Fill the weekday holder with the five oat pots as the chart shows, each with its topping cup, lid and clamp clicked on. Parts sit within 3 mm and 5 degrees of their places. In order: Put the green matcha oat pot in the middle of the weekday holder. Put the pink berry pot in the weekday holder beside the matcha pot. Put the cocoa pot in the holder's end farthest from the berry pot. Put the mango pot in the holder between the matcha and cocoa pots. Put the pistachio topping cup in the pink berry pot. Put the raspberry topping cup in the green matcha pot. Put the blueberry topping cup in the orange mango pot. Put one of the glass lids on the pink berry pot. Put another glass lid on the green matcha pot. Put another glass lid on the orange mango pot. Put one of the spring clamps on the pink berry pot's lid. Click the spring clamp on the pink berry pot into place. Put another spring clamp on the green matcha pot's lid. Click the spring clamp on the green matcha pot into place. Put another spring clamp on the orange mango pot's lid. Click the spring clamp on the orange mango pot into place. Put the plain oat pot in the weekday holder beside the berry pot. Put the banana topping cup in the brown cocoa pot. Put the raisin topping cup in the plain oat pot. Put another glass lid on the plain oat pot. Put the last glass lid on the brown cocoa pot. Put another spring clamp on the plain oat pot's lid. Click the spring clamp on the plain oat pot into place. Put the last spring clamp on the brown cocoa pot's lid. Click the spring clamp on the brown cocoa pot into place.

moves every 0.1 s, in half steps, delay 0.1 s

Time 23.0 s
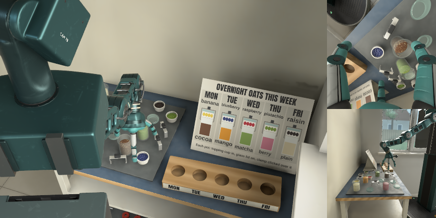C545 R467776485500600500497500600148t500416653i573542653m427542653e458693442

hold
R499500503501498502500t500506500i495497500m505497500
R497498508503494503500t500512500i490494500m510494500
R494496517509486505500t500511500i490494500m510494500
R491496525512476508500t500509500i491495500m509495500
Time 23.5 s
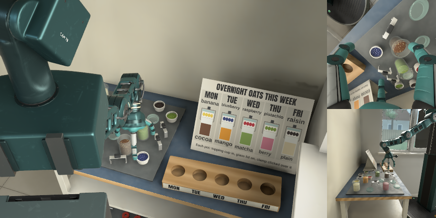C545 R467775487498600503492497600130t500427653i563537653m437537653e458694442

R489492531513470510500t500506500i491495500m509495500
R488490533515468509500t500505500i491495500m509495500
R486488534515466509500t500505500i491495500m509495500
R487488531514466507500t500507500i491495500m509495500
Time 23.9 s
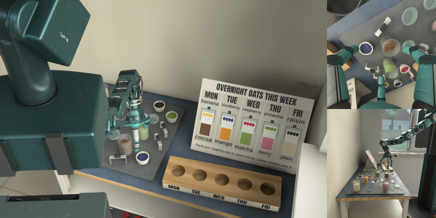C545 R464773494489599511469486594109t500434653i553531653m447531653e457694442

R488486529514466507500t500508500i490494500m510494500
R489488526513464505500t500508500i490494500m510494500
R490486523513464505500t500508500i490494500m510494500
R489484522512464504500t500508500i496498500m504498500
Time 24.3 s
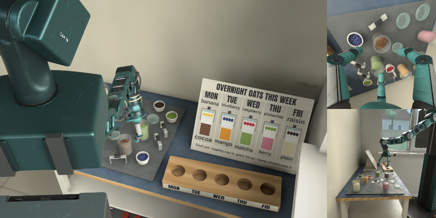C545 R461770500480597517446475581084t500444653i541524653m459524653e456695441

R490484519510464503500t500508500i496498500m504498500
R490484519510464503500t500509500
R492484518509464501500t500504499i493496498m507496498
R493484516508462499500t500515496i478488493m522488493
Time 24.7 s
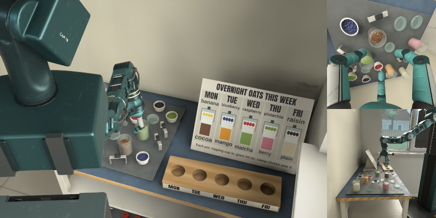C545 R459767504474595517427469561070t500454653i537521652m463521652e455696440

R495482515508462499500t500502500i499499500m501499500
R496482510507462497500t500500501i506504502m494504502
R497482510507464495500
R499484509507464495500
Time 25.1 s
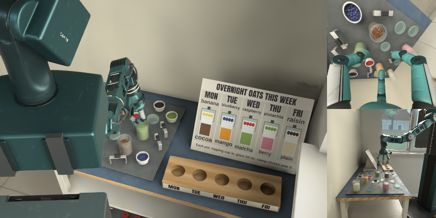C545 R458763507471595514413468536065t500457652i535520652m465520652e454697439

R502482510506462493500
R503482507506462493500
R505480507503464492500
R505482507503464490500
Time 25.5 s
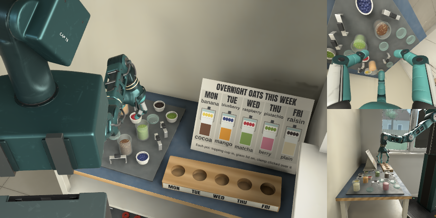C545 R459759508473596509404472509068t500457653i537521653m463521653e453699439

R507480508504464488500
R509480505504464488500
R510480504501466487500
R515480505500466485500
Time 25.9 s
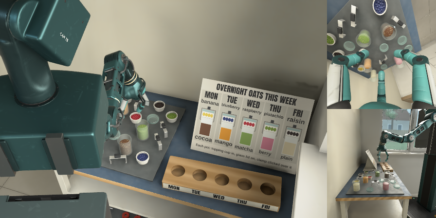C545 R461755509480598504403481483068t500457653i537521653m463521653e452699438

R515476505502466484500
R517476504501466482500
R517476504500466483500
R517478504500470483500
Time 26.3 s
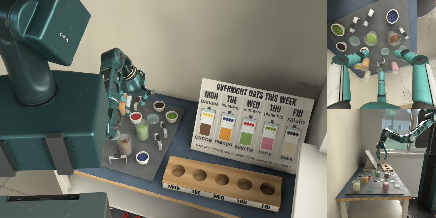C545 R465749510492600501409493458068t500457653i537521653m463521653e451700437

R514482503500476485500
R510488503500484489500
R505492502500492494500
R503496501
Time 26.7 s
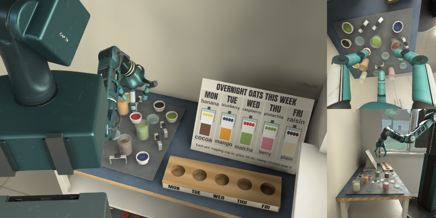C545 R467747511500600500415500447068t500457653i537521653m463521653e450701437

hold
hold
B501500500
B510500502
B524500506
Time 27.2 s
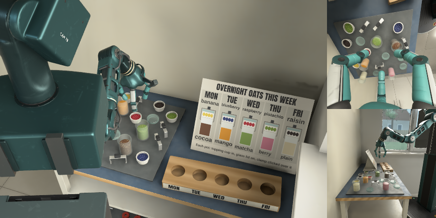C545 R467746511500600500415500447068t500457653i537521653m463521653e450701438

B539500510
B550501513
B556501515
B556501514
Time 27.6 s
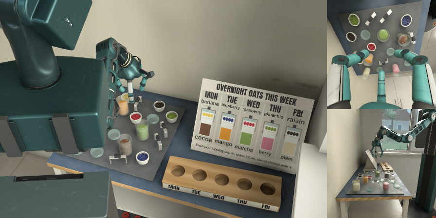C545 R461746529500600501417500444068t500457653i537521653m463521653e446701458

B550501512
B540500510
B526500506
hold
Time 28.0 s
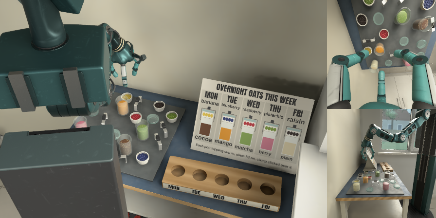C545 R454747551500600500419500441068t500457653i537521653m463521653e442701475

hold
hold
hold
hold
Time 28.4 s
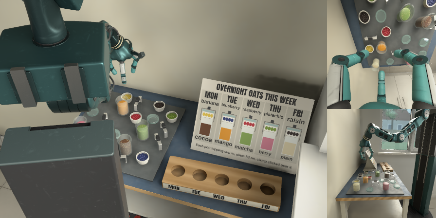C545 R454746550500600500419500441068t500457653i537521653m463521653e442701475

hold
R504510494500502500500
R511518477500506500500
R521534455500514500500
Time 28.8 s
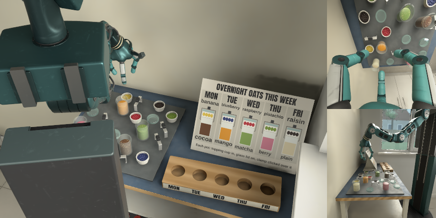C545 R454748550500600500419500442068t500457653i537521653m463521653e442703474

R531550441500522500500
R535562434500530500500
R536568431498534501500
R538570431498536501500
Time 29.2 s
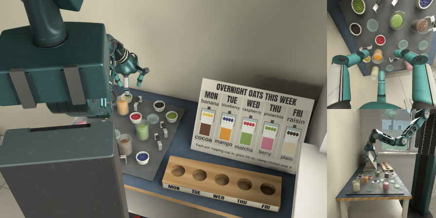C545 R461759537500600500409500458068t500457653i537521653m463521653e445713463

R538568429500534500500
R536564431499530498500
R532560437497524499500
R523546455498516501500
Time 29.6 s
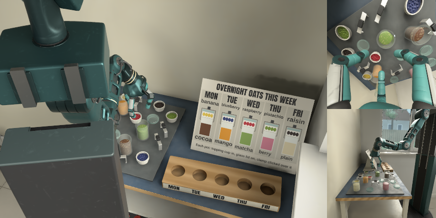C545 R469773522500600500402500480068t500457653i537521653m463521653e447720452

R515528474500508500500
R507512489500504500500
R501504497
hold
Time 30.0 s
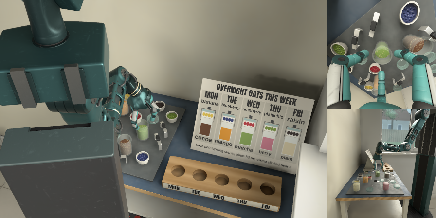C545 R472779517500600500401500487068t500457653i537521653m463521653e448721449

hold
R499506496
R500514494501500497500
R501528496
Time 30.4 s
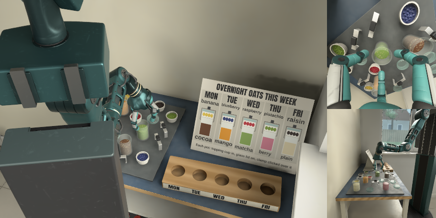C545 R471780516500600500401500487068t500457653i537521653m463521653e448722448

R499536498
R500532500
R500520500
R500510500
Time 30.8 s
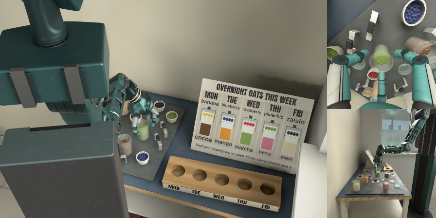C545 R472786516501600500401501487068t500457653i537521653m463521653e448722448

hold
hold
Rt500503500i497498500m503498500
Rt500509500i492496500m508496500
Rt500512500i489494500m511494500
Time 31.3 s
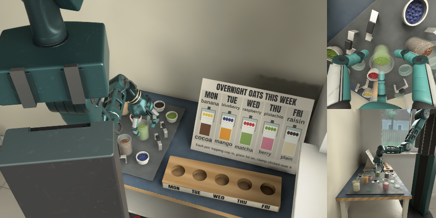C545 R471787516501600500401501487065t500459653i535520653m465520653e448722448

Rt500502499i497498499m503498499
Rt500507498i491495497m509495497
Rt500511497i486492495m513492495
Rt500514496i483490494m516490494
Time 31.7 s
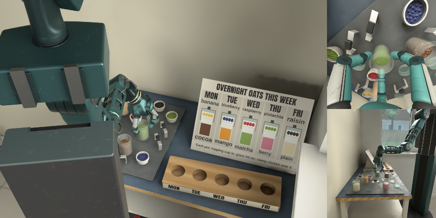C545 R471787516501600500401501487047t500468652i528516652m473516652e448722448

hold
hold
R500486500
R503468497
R513444489
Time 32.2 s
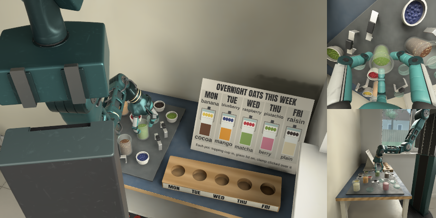C545 R472784516501600500401501487046t500468652i527516652m473516652e448722448

R529428478
R550432460
R569450446
R580472436
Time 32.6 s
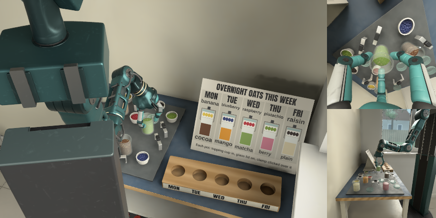C545 R482771508501600500401501487046t500468652i527516652m473516652e451724442

R584490435
R584502435500502500500
R584508435
R583512433500502500500
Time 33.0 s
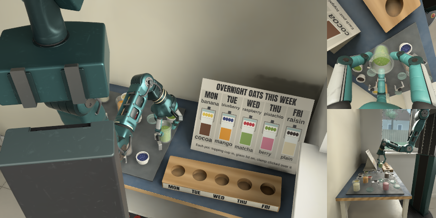C545 R500770494500600500401500487046t500468652i527516652m473516652e455727433

R583510433
R584510435499502498500
R584510435
R583512433500502500500
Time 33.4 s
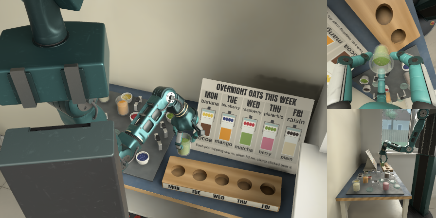C545 R518773480500600500401500488046t500468652i527516652m473516652e459727428

R583510433500502500500
R584510435
R584510435499502498500
R579508438
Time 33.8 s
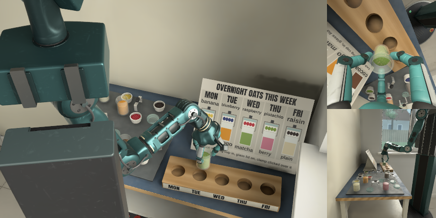C545 R536776465499600500401499490046t500468652i527516652m473516652e465726426

R570508443
R551506458
R532506475
R513502489
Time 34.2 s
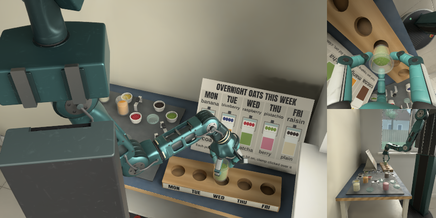C545 R548778456499600500401499490046t500468652i527516652m473516652e472725425

hold
hold
hold
R500500500
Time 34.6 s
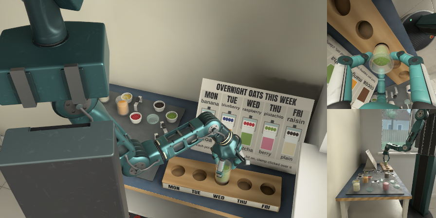C545 R548778456500600500400500490046t500468652i527516652m473516652e472725425

R499502498
R499506498
R499508498
R499508498
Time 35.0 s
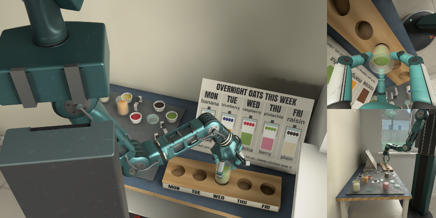C545 R548779455500600500400500490046t500468652i527516652m473516652e472725424

R499510498
R500510500
R500510500
R500508500
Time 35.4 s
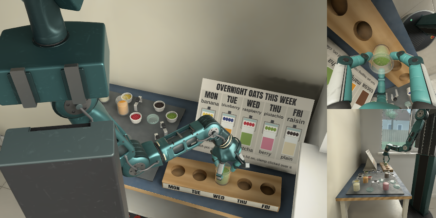C545 R548781455500600500400500490046t500468652i527516652m473516652e472725424

R498510501i484492494
R498510501i484492494
R500510500i484492494m515492494
R500508500i484492494
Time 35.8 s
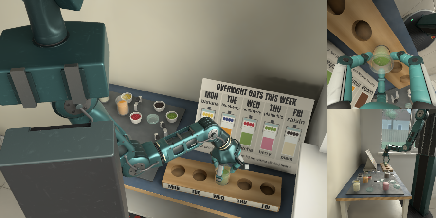C545 R548784455500600500400500490046t500468652i527516652m473516652e472725424

R500508500i484492494
R500508500i484492494
R500506500i484492494
Ri484492494
